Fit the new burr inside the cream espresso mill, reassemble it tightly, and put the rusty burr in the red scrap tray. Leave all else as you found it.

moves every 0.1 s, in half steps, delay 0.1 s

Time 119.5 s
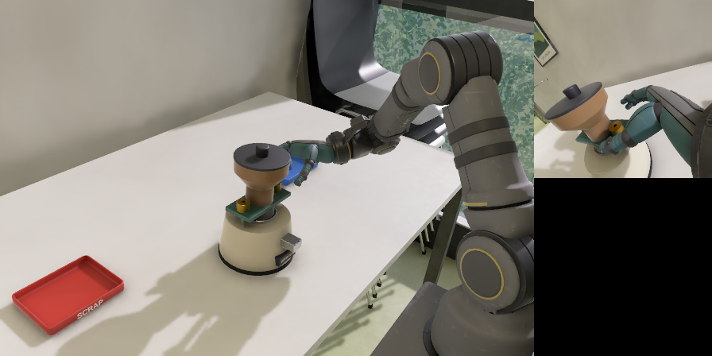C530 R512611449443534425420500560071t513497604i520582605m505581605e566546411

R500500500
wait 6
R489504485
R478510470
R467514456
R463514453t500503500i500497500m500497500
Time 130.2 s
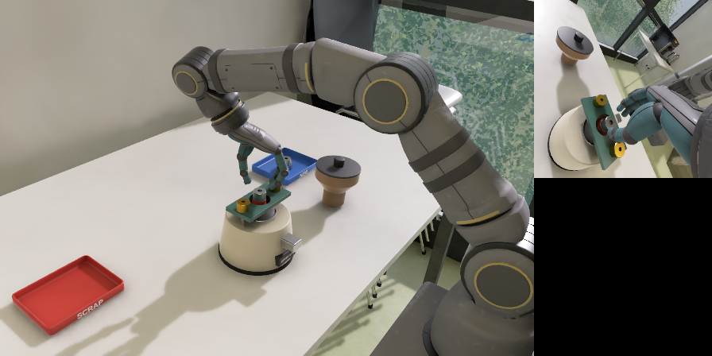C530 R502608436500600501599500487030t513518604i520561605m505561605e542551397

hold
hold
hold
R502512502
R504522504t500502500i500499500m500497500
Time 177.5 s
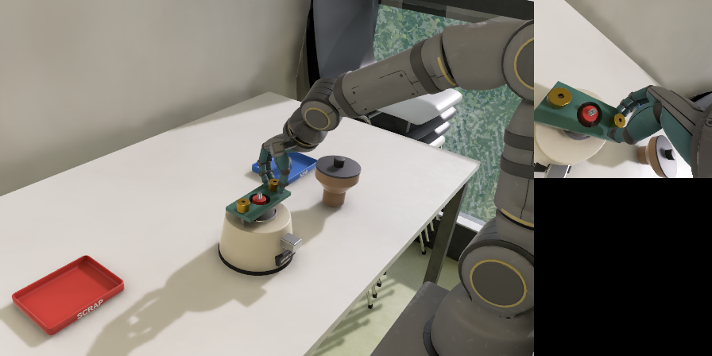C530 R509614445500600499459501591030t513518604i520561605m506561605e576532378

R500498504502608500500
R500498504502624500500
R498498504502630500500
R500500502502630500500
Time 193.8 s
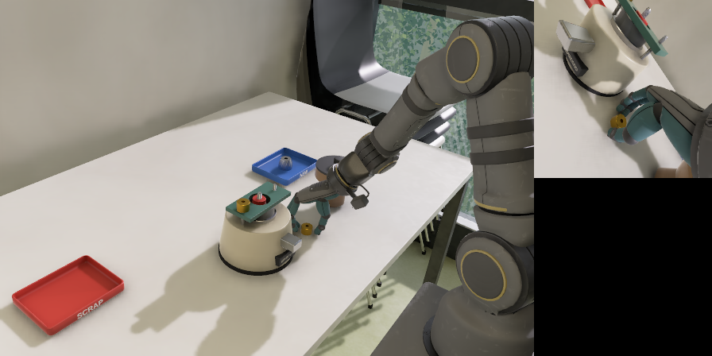C530 R528644452499600500405499530031t512518604i520562605m506561605e569538399

R500482502
R500466502
R500458500500504500500
R500458500500510500500
R498448500500526500500
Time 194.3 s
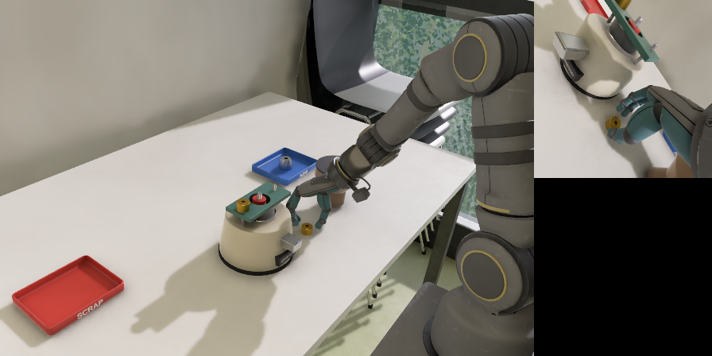C530 R528639452499600500405499531031t512518604i520562605m506561605e571536394

R496434502500542498500
R492428503500552498500
R488432503500554500500
R486438505500554500500
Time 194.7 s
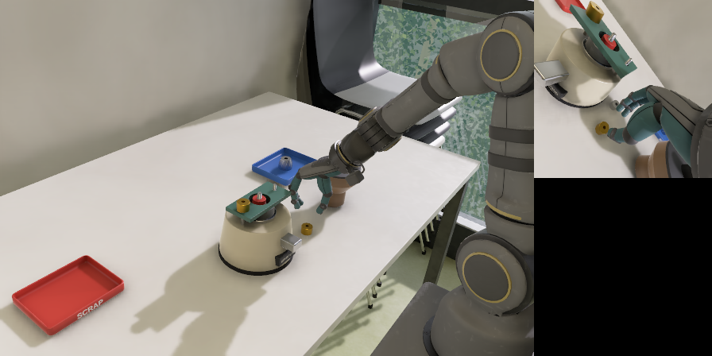C530 R527629452500600500413500550031t512518604i520562605m506561605e575533386

R484440505498554502500
R477446508500554500500
R471452510500552500500
R465458512500552500500
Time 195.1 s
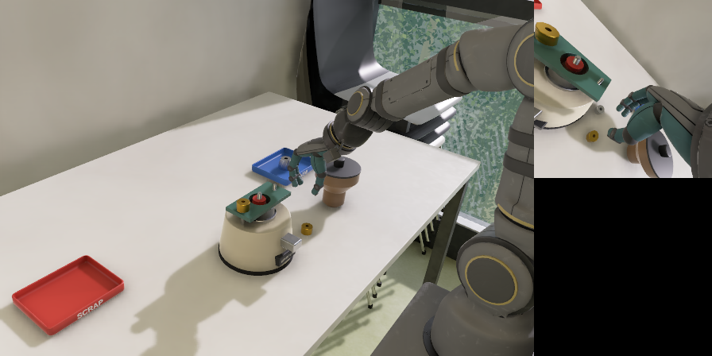C530 R524617453500600500437500578031t512518604i520562605m506561605e580532378

R465460514500552500500
R459464515500558500500
R434472519502572500500
R412482520502588500500
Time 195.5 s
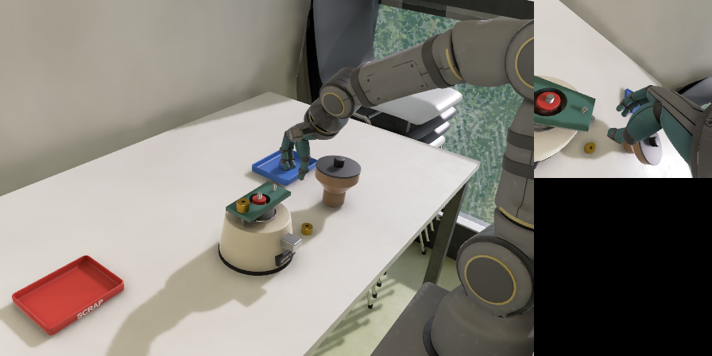C530 R517611455500600499465501594031t512518604i520562605m506561605e576532380

R408490503502606500500
R419496480502616500500
R439498453504622500500
R456500437502622500500
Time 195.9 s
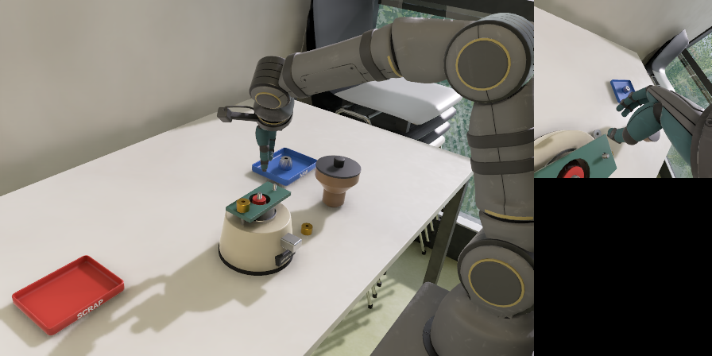C530 R503609455500600499519501598031t512518604i520562605m506561605e562537388

R472500422502624500500
R482500414500622498500
R489500409500620498500
R494500413498610498500
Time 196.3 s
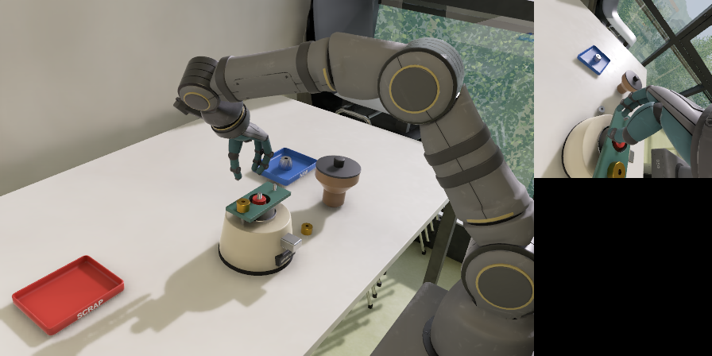C530 R496609441500600501586500550031t512518604i520562605m506561605e543549392

R499498432498586500500
R501498454498558500500
R502498474498532500500
R501500486498518500500
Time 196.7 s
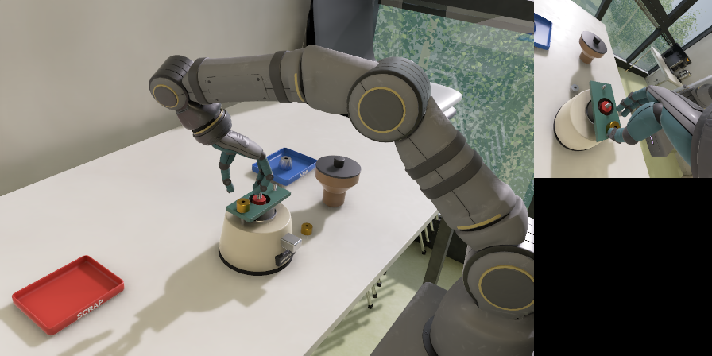C530 R495609429500600501600500503031t512518604i520562605m506561605e539552393

hold
R502500498500506500500
hold
hold
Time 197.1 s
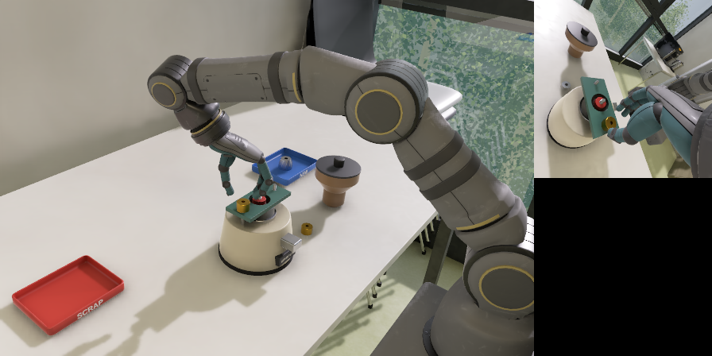C530 R495609428501600500600499498031t512518604i520562605m506561605e539553393

hold
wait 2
R500510500500500502500
R500522500t500503500i500497500m500497500
R500530500t500505500i500494500m500495500
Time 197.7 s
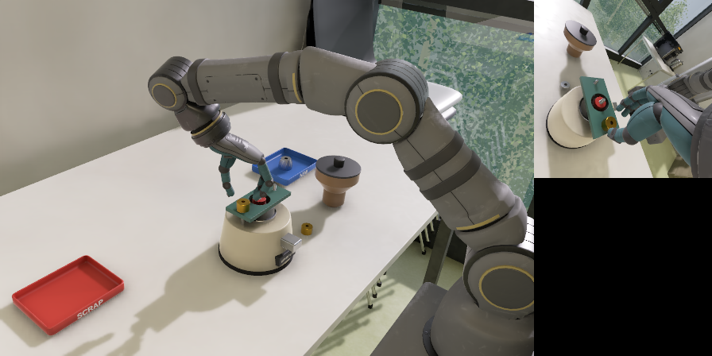C530 R495611428500600500600500497030t512518604i520561605m506561605e539552393

R502530500
R502520502t500504500i500494500m500495500
R502510502t500503500i500494500m500495500
Rt500499500i500494500m500495500
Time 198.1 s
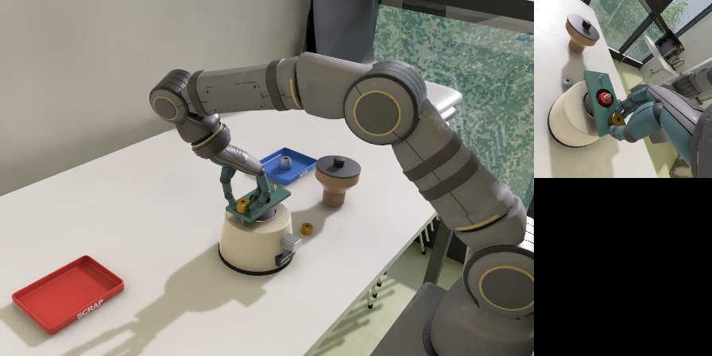C530 R495615428500600500600500497019t512522604i520554606m506555605e539553393

Ri500499500m500497500
R500500500t501510497i499495498m499496498
R498500500500492500500t503522493i498490496m499492496
R498500502498456500500t504530488i497486494m499488493
R500500502498414500500t503527489
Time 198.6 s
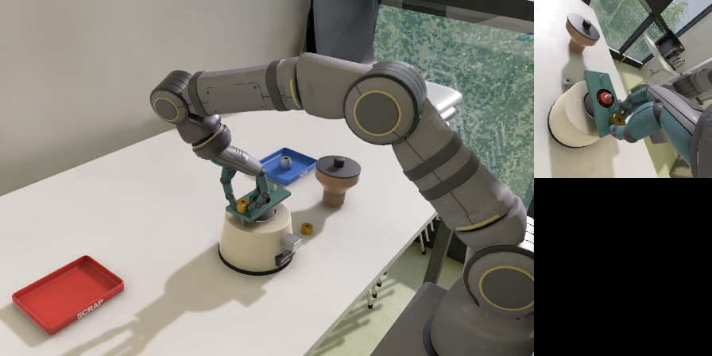C530 R495615428500600500600500498016t513524604i520552605m505553605e539553393

R500498502500382502500t502527489i497485494m500487494
R500498500500370502500t502526489
R500498502500368500500
R500498502500370500500
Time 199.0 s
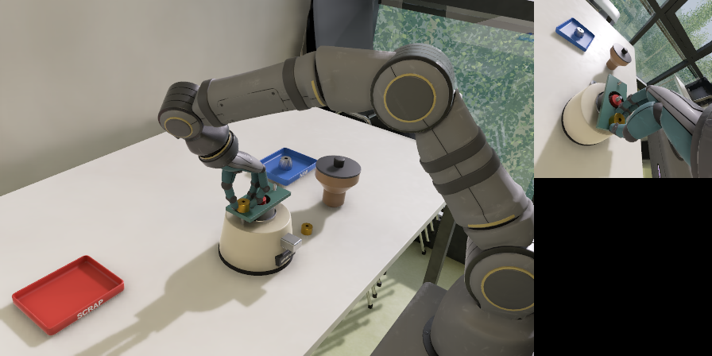C530 R495615428499600500583501556015t513525604i519552605m506553605e546545387

R500498502500370500500
R500498502500370500500
R498498502500370500500
R498498500500372500500
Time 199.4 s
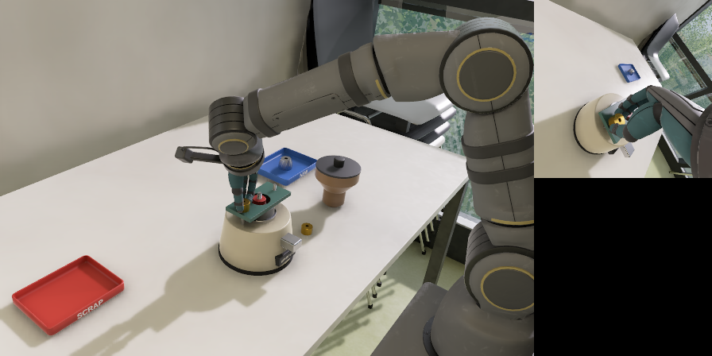C530 R495615428500600500507500600015t513525604i519552605m506553605e566534380

R498498500500386500500
R498500500500402502500
R498500500500414502500
R500500500500422500500
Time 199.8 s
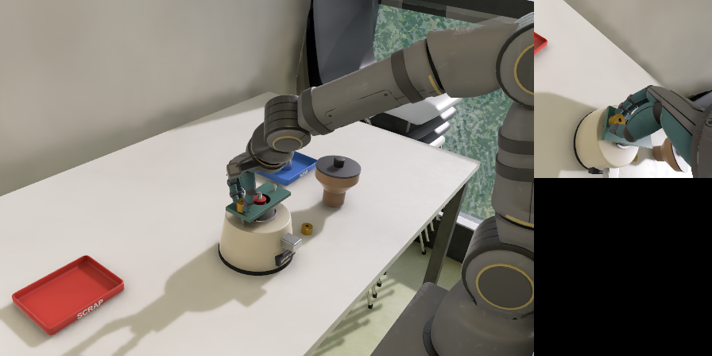C530 R495615428500600499442501582014t513525604i519552605m506553605e575532377

R500500502500428500500
R500500502500430500500
R498500502500430500500
R498500500500422500500t502527489i499486495
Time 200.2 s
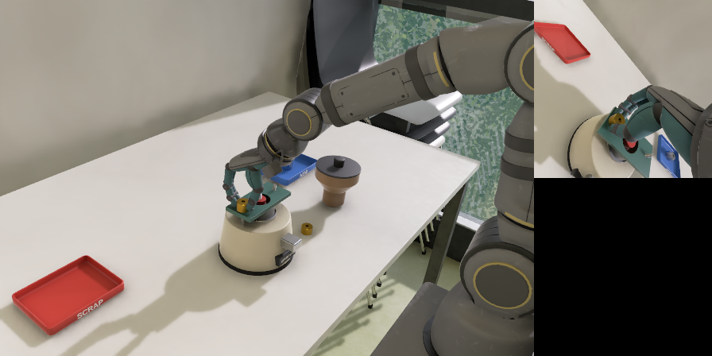C530 R495615428501600499413501549015t513525604i519552605m506553605e576532378

R498498500500410500500
R498498500500398502500
R498498500500384502500
R498498500500376502500i497489496
